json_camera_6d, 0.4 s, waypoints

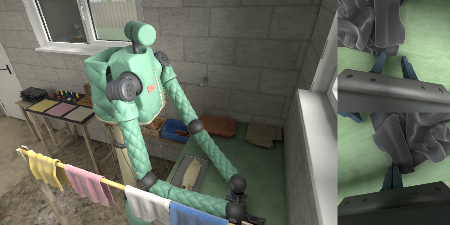R 347 630 1122, 16 74 65, 86 22 -46, 2. L 395 561 1217, 10 85 51, -89 -15 43, 40. Base. Camera 1974, -6 -85 -53
{"right": {"position": [0.347, 0.630, 1.122], "rotation": [0.481, -0.638, 0.602, 0.862, 0.218, -0.458], "gripper": 0.002}, "left": {"position": [0.395, 0.561, 1.217], "rotation": [-0.449, 0.500, -0.741, -0.888, -0.154, 0.434], "gripper": 0.040}, "base": [0.000, 0.000, 0.000]}

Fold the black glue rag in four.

{"right": {"position": [0.347, 0.630, 1.122], "rotation": [0.481, -0.638, 0.602, 0.862, 0.218, -0.458], "gripper": 0.003}, "left": {"position": [0.397, 0.576, 1.225], "rotation": [-0.430, 0.505, -0.748, -0.897, -0.147, 0.417], "gripper": 0.040}, "base": [0.000, 0.000, 0.000]}
